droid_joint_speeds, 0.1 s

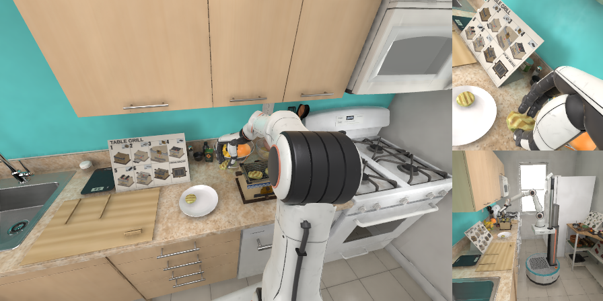R joints 18 12 102 28 55 -79, 648 -49 226, -2 13 -99, 91 41 4, 31, tips 22 36 176, 34 87 178, 9 89 178, -14 58 88, -30 57 80. Torso joints 587. Base. Camera 26 131 760, 78 -23 -58, -29 -96 0

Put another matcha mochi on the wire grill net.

[0.36, 0.25, -0.33, -0.09, 0.30, -0.35, 0.88, 0.000, 0.000, 0.000, 0.000, 0.000, 0.000, 0.000, 0.000, 0.000, 0.000, 0.000, 0.000, 0.000, 0.000, 0.000, 0.000, 0.000, 0.000, 0.00]
